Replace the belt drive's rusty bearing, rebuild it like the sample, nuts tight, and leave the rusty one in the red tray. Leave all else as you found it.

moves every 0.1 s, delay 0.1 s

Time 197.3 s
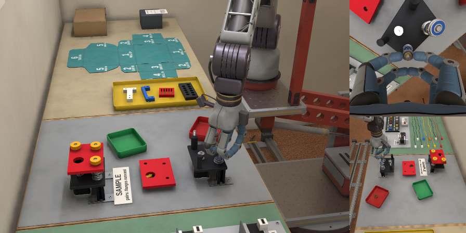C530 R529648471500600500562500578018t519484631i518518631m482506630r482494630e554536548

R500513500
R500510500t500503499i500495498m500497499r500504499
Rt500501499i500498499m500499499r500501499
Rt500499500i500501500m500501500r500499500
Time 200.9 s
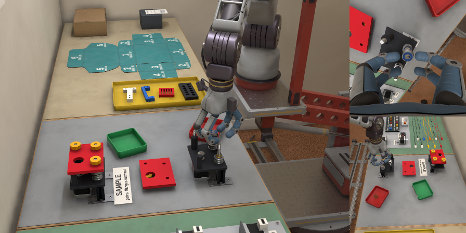C530 R526645486500600500581500558027t519479631i518521630m482521630r482479630e554529558

Rt500504500i500495500m500496500r500505500
Rt500499500i500498500m500496500r500505500
Rt500498500i500500499m500496501
Rm500496501r500505501
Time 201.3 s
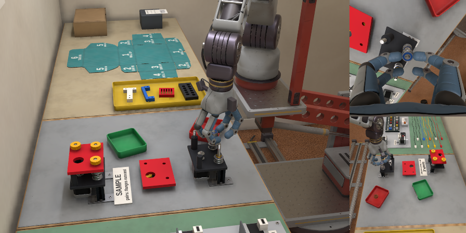C530 R526645486500600500581500559019t519482631i518517631m482516630r482484630e554529558

Ri500501500m500495500r500505500
Rm500495500r500505500
Rm500495500r500505500
Rm500495500r500505500
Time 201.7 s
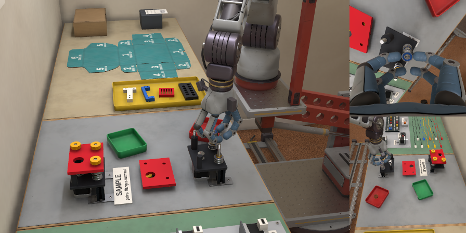C530 R526645486500600500581500559022t519481631i518518631m482511631r482490631e554529558

Rm500495500r500505500
Rt500503499i500497499m500498499r500502499
Rt500506498i500494498m500495497r500504497
Rt500505500i500497500m500497499r500502499
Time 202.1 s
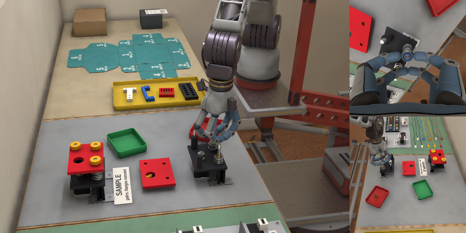C530 R526645486500600500581500559021t518481631i518518631m482507631r482494631e554529558

Rt500502500i500498499m500498499r500502499
Rt500504498i500495497m500495497r500505497
Rt500506497i500491495m500492495r500509495
Rm500491495
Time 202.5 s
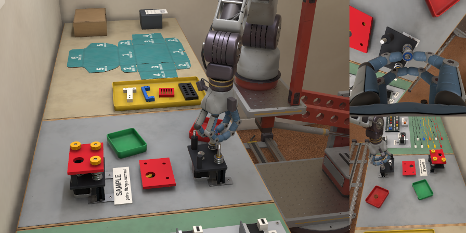C530 R526645486500600500581500559018t519483631i518518631m482507631r482494631e554529558

Rt500507497i500490495r500509495
hold
Rm500491495
Ri500490496
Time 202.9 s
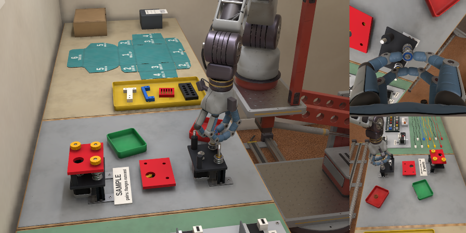C530 R526645486500600500581500559018t519484631i518518631m482506630r482495630e554529558

R500500500
R500497500
R500494500
R500491500
